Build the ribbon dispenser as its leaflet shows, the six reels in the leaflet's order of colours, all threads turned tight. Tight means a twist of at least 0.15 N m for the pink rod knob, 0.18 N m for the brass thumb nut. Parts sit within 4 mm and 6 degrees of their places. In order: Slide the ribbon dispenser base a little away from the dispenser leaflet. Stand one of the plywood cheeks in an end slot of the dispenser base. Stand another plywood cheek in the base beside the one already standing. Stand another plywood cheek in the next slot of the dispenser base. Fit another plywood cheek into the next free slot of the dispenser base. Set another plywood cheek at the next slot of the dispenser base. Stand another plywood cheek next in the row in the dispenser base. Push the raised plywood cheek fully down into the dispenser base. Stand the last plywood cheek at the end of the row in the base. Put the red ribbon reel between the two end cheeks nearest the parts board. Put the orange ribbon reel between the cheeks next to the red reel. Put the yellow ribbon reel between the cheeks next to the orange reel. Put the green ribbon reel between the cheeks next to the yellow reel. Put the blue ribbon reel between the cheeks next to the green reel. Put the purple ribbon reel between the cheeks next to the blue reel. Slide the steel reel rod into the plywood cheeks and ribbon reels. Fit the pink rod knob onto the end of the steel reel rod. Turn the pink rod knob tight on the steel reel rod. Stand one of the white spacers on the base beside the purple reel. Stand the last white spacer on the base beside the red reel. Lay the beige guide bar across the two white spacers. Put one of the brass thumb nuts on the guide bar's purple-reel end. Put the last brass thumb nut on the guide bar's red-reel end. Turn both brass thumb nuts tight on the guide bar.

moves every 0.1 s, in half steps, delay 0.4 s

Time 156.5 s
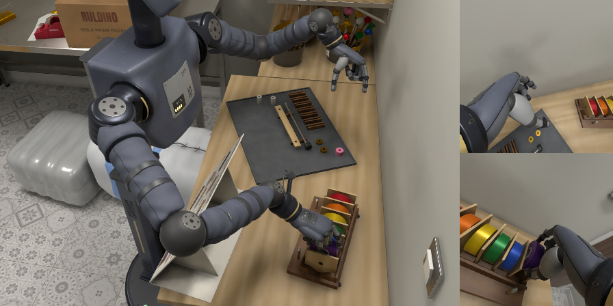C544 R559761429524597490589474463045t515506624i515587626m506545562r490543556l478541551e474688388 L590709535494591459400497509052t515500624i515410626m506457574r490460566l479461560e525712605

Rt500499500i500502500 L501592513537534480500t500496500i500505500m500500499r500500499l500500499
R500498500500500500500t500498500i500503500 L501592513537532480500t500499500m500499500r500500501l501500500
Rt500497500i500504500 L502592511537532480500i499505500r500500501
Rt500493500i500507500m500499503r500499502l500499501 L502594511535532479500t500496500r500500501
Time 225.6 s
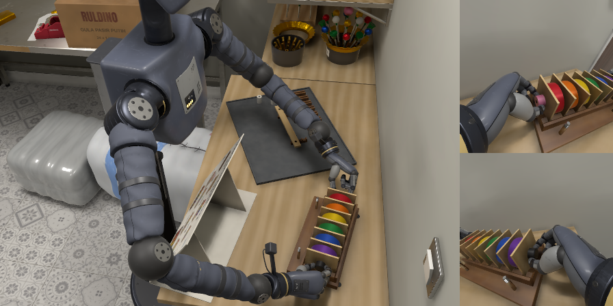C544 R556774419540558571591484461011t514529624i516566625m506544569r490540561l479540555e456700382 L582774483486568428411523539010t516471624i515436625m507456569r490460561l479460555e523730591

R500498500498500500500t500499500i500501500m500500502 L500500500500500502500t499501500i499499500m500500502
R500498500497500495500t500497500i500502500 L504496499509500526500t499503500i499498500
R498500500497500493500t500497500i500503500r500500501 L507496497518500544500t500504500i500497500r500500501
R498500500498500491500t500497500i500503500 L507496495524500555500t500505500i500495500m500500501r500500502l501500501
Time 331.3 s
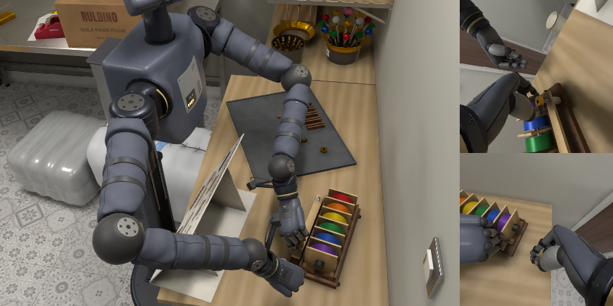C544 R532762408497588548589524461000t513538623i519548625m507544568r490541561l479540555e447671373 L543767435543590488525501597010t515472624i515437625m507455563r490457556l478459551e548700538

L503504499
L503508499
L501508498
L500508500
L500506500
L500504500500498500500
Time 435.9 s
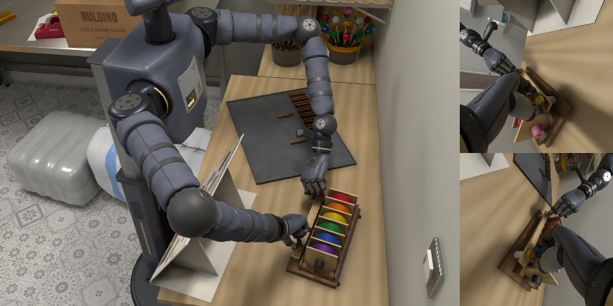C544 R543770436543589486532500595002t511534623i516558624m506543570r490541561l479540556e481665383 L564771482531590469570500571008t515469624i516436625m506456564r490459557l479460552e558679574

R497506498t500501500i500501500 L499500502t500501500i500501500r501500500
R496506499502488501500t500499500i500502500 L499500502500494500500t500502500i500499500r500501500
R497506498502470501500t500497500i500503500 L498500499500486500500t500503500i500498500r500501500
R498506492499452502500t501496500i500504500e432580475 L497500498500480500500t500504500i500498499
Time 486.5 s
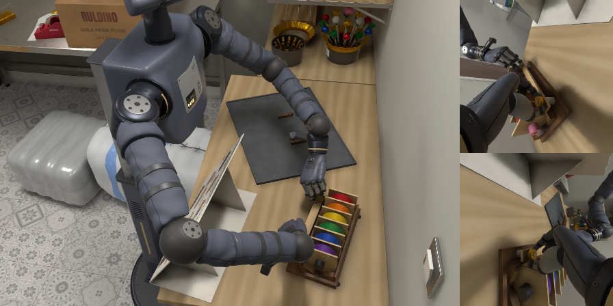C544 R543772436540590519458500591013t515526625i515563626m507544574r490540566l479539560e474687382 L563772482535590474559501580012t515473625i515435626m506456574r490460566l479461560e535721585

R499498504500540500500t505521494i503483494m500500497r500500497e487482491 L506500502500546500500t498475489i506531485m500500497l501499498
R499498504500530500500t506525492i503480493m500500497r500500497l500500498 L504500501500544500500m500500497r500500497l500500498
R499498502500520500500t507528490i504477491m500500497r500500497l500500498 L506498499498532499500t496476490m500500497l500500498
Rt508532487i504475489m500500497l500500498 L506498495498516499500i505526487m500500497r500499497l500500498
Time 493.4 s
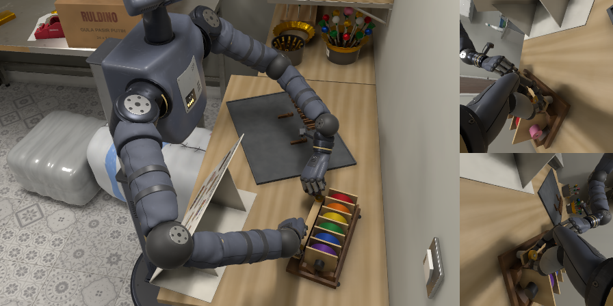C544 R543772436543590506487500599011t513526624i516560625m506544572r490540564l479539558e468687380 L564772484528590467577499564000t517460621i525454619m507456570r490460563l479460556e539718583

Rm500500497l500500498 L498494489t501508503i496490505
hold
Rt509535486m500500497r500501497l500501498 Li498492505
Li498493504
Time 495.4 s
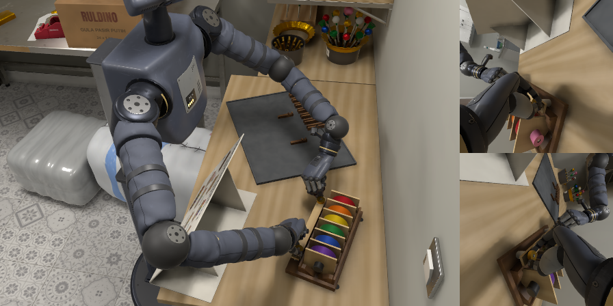C544 R543772435544590501499500600011t514526624i517558625m507545563r490543556l478542550e466685379 L564772483521590462587500549000t514463623i517449623m506456571r490460563l479461557e541717579

L500498500500496500500
L500500500500490500500i500501500
Rt510535486i504474488 L499500497500480500500
L500498493500466500500
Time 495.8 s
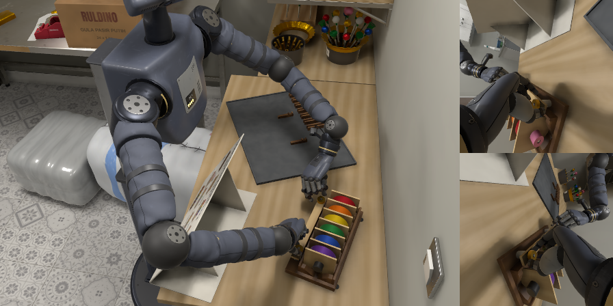C544 R543772435544590501499500600011t514526624i517559625m507545563r490543556l478542550e467685379 L564772483521590462587500550020t514477625i515428625m506456574r490460566l479461559e541717579

L500498490500454500500
L501500488501450498500
L501500488499448497500
L499500487498448499500
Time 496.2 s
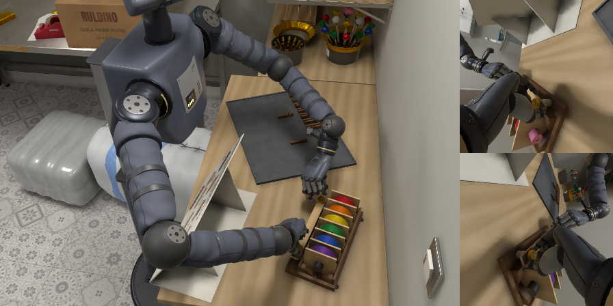C544 R543772435544590501499500600011t515526624i517559625m507545563r490543556l478542550e467685379 L564772483525590465581500559020t514478625i515428625m506456574r490460566l479461559e540717581

L499498487500454500500
L501498491500466500500
L502498494500478500500
L501500498500490500500
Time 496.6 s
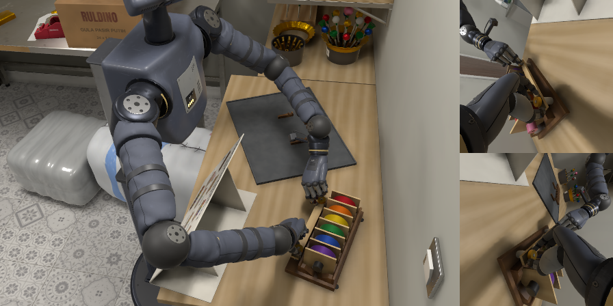C544 R543772435544590501499500600011t516527624i516560625m507545563r490543556l478542550e467685379 L565772481537590477554499584020t514478625i515429625m506456574r490460566l479461559e537719584

hold
hold
hold
hold
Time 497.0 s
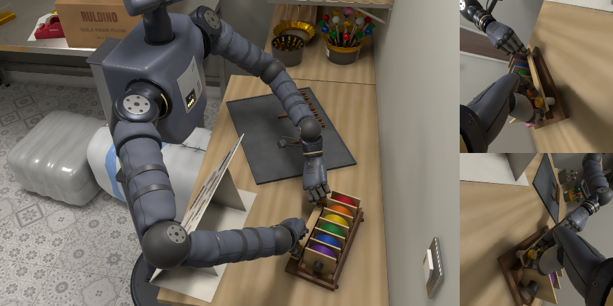C544 R543772435544590501499500600011t516527624i516560625m507545563r490543556l478542550e467685379 L565772479541590486534500594020t514478625i515429625m506456574r490460566l479461559e534723584

R498502499t506522493i503482493 L504502501t501498499i500499500
R499502497499500502500t501505499i500495499 L508502503500498500500t501493499i500504500m500500499r500500499l500500499
Rt500499500i500501500 Lt500499499i499502500m499500500r499500500l500500501
R498502499500498500500t500497500i499502500 Lt500495499i500504499l500499500
R499502497500492500500t501496500i500503500 Lt500503500i500499500m500500501r500500501l500500501
R499502497500484500500t500508499i500494499m500499511r500497510l501497509 L500500500500502500500t500498501i500503501
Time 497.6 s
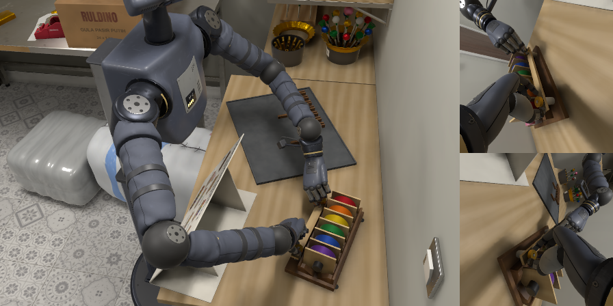C544 R543772435544590501499500600011t516527624i517561625m507545563r490543556l478542550e467685379 L565772480541590486533500594019t515477624i515428625m506456574r490460566l479461559e533723584

R501500498500478500500t501521495i503481494m500499509r500498508l501498507 L500500500498502499500t500498501i500497501
R500500500502478501500t502531490i505470488m500499504r500499503l501499504
Rt503532487i506468484m500500497r500500497l501501498 Lt500495500
R500500500500496500500r500500497 L500500500500502500500t500495500
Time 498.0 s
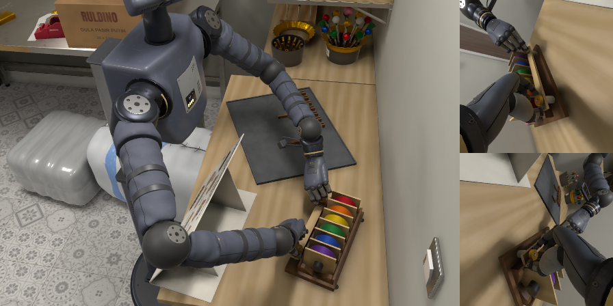C544 R542772435544590502494501600016t516524624i516564626m507545563r490543556l478542551e467685379 L566772480541590486533500595015t515474624i515431625m506457574r490460566l478461560e533723584

Ri506469485m500500497r500500497l500500498 Lt500495500
R500500500500504500500t502532487m500500497r500501497l500500498 L500500500502502501500t500495499i500506499l500500499
R501500503500522500500m500500497l500500498 L500500500502512501500t502483494i502518495m500500497r500499498l501500498
R501500503498540499500 L500500500500526500500t503473488i503528490r500500497l501500497
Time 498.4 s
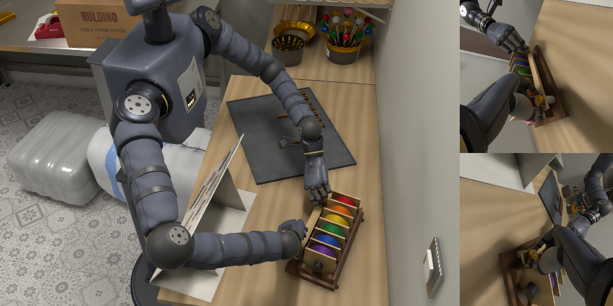C544 R542772435543590508483500598009t516529624i515561625m507544568r490540561l479540555e468687380 L566772480542590485533500594013t515470625i516428626m506456574r490460566l478461560e533723584

R499500504498548499500t503532487m500501498r500501498l500501498e500468493 L501500503500538500500t504469486i504529489m500500497r500500497
R502500504500546500500 L503500502500546500500m500500497r500500497l501500497
R505500503500536500500t507533487i505470485m500501498 L504498501499544502500m500500497r500500497
R503500502500524500500t509534487i505471486r500501499l500501499 L503498499499536502500t502471487i505527489m500500497r500500497l501500498
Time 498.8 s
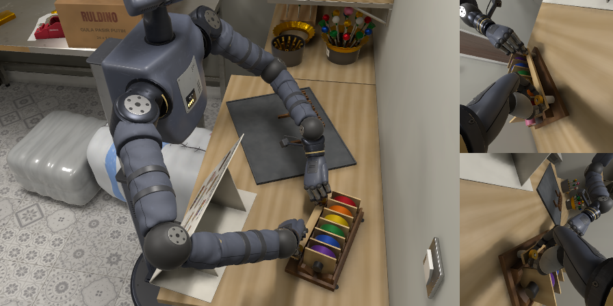C544 R542772435543590503493500600009t515529624i516561625m507544565r490541558l479540553e467687379 L566772480540590483540499592008t515467624i516433625m506456573r490460565l479461559e534722584

R503498499501512498500 L501500498499522502500t500472487m500500497r500500497l500500498
L501500498
Li505527489m500500497r500500497l500500498
hold
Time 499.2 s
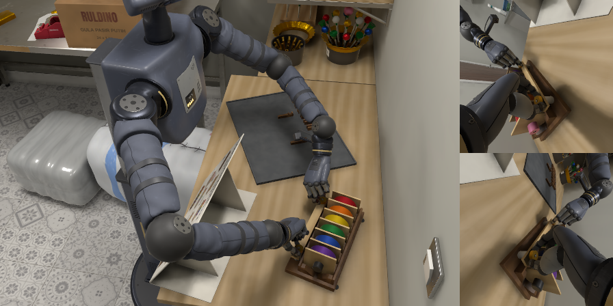C544 R542772436542590490522500598009t514528624i517559625m507545563r490542557l478541551e470679379 L566772480533590472565500576005t518465623i515435624m507456569r490460562l479461556e539717583

Lt498472488m500500497r499499498l500499498
hold
hold
Rt502517495i502486495 Lt499486495i503514496
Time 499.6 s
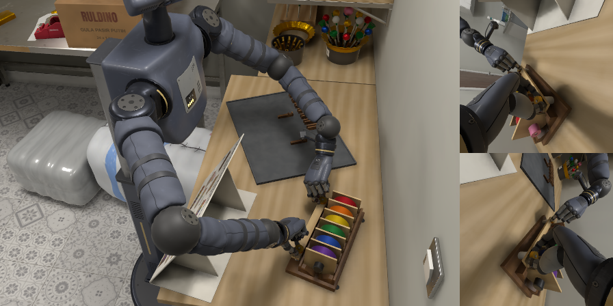C544 R542772435543590489525500597008t516529624i516558625m507545562r490543556l478542551e473674379 L566772480531590469570500571004t518465623i515435624m507456566r491460559l479461553e540717582

R503498499500498500500t500499500i500500501 L499500497500498500500t501500500i500500501m500500501r501501500l500501501
Rt500498500i500501500 Lt501502500i500498500
R503500499500496500500t500498500i500502500 L498500499500496500500t500502500i499498500
R504502498499486502500t500498499i500503499 L498502499500488500500t500503499i500497499
R501502496499474502500t499495500i499508500m500500502r500499502l500499501 L499502497500478500500t499508500i500495500m500500503r500500502l501500502
R500502493500466500500i499509500m500497504r500497503l501497503 L501502496500468500500t497510500m500500506r499500503l501500503
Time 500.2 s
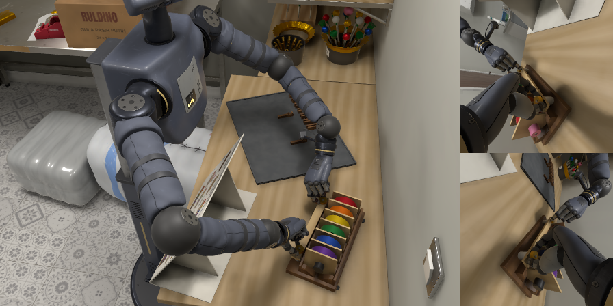C544 R542772435543590489524500597009t516528625i516559625m507545562r490543556l478542551e472675379 L566772480531590470570500572005t518466624i516434625m507456564r490460557l479460552e540717581

R502500494500450500500t498497500m499500507r500498506l501498505 L501502496500454500500t497510501i500499501m500500506r499501504
R503500492500436500500t499500500m499500506r500499504 L499500494500442500500m500500506r499499505
R503498495501440498500m500500506r500500503l500500502e529520515 L499498494500446500500t499501500r500499504l500500503
R501500498503456499500t500507500i500496500m500500506r500500505l500500504 L501500496498460499500t499494500i500504500m500500503r500499504l500500504
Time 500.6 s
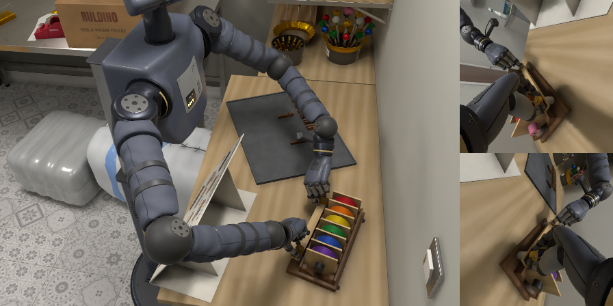C544 R543772435543590493515501599015t516524624i516563625m507545563r490542556l478542551e467682378 L566772480534590472563500578011t518470623i515430625m507456565r491460558l479461553e539718582

R501500498500476500500i500496500m500500504 L502500497498478499500t500494500i500506500
Ri500496500
Rt500500499i500496500 Lt500496500i500506500
R499500502500502500500t500499499i500496500 L499500502501504498500t500496500i500501500
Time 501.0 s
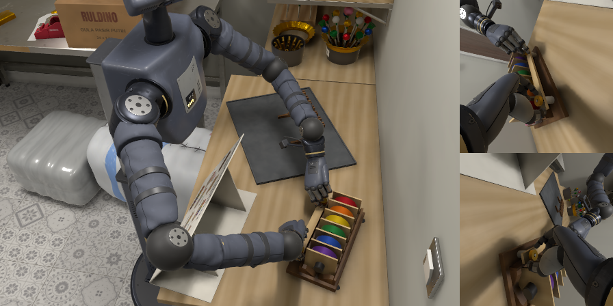C544 R543772434542590511475500597020t515522625i515571625m506544570r490540562l479539556e469689381 L566772479541590487531500595021t515479624i515429626m507457573r490460563l479461556e535722584

R501500503500504500500t500499500i500496500 Lt500496500
R499500502500506500500i500496500 L501500503500504500500t500496500
R499500502500514500500t500499500i500496500 L501500503499514502500t500501500i500503499
R499500502500524500500i500498500 L501500503500526500500t501488496i503517495m500500499r500500499l500500499
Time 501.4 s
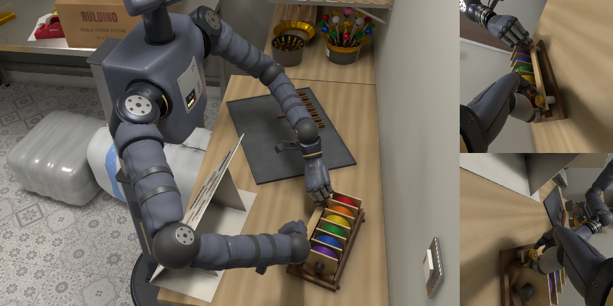C544 R543772434541590515465500594014t515526625i515566625m506544574r490540566l478539559e471689381 L567772479543590490522501598013t515473624i515434626m507457574r490460566l479461559e533724583

R499500502500536500500t501515497i502488496m500500499r500500499l500500499 L502500504500536500500t502475491i505529489m500500497r500500497l501500497
R501500503500544500500t503528492i505476490m500500497r500500497l501500497 L501502506502542501500t503467485i507536483
R501500503498548499500t504535486i506468483e488474489 L501500506502546501500t502469486m500500497r500500497
R496502502499546502500m500500497r500500497 L501502506500546500500m500500497r500500497l501500497
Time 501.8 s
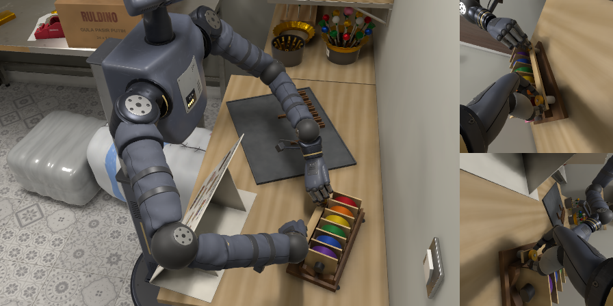C544 R543772435542590513470500596013t515525624i515562626m506544574r490540566l478539559e470689381 L567772479542590488527500596010t515470625i515433626m507457574r490460566l479461559e534723583

R496504502499538502500t504536485i495470484m500500497r500500497l501500498 L503500502498540499500m500500497
R503500502498528499500t511536485i501471485m500500497l500500498 L506500499499530502500m500500497r500500497
R506498499499516497500t514537484i503472486m500500497r500500497l500500498 L506500499499518502500t500471487m500500497r500500497l500500498
Rt515537484i503473487m500500497r500500497l500500498 L504500498
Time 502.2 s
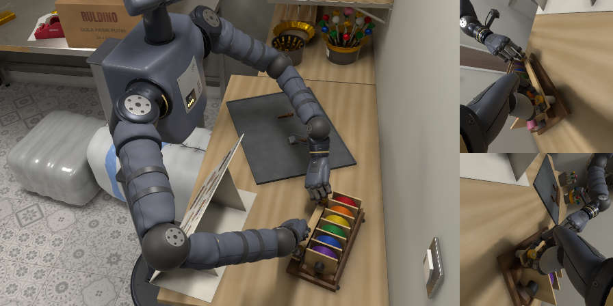C544 R544772435544590500500500600009t515527624i526558625m506544572r490540564l479539557e466686379 L567772479537590477554500584006t518467623i515435625m507456571r490460563l479461557e540717583

Lt498472487m500500497r500499498l500499498
Rt505532486i504472486m500500497r499501497l500501498
hold
Lm500499498r499499499l500499499
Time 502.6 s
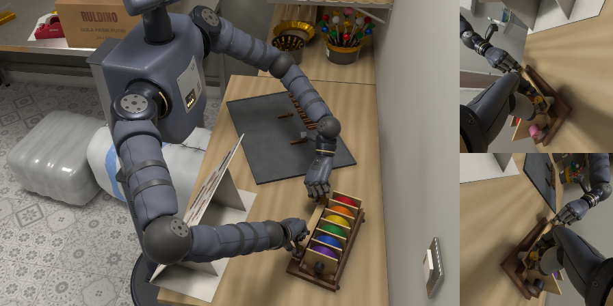C544 R542772435542590491521500598009t510526624i518557624m506544568r491540561l479539554e468680378 L566772480531590468571501570005t519466623i515436625m507456567r490460560l479461554e541715581

Ri504471485m500501498r500501499l500501499
hold
Rt502522492i502479491 Lt497479492i504525490
Rt500507498i500494498m500499501 L505500496500498500500t499494498i501507498
R508500498500498500500t499499500i498501500r500499500l500499501 Lt500501500i500499500m500500501
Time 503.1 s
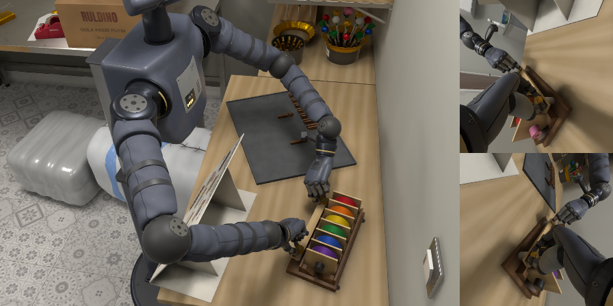C544 R542772435542590491521500598005t518531623i517558625m506544564r490541557l479540552e468680378 L566772480531590468571500570005t519466623i515437625m507456564r490459557l479459552e541715581

R507500500t499497500i494507501 L504502498500498500500t500502500i500498500
R511498498498498499500t501497500i498506501 L504502498500498500500t500503500i500497500
R514498497498498499500t501496500i498508501m500500501r500500501 L504502498500498500500t499505500i500496500r500500501l500500501
R507498497500496500500t499492500i498511500m500500505r500500504l501499504 L503498499500498500500t497509501i500493500m500501505r500500502
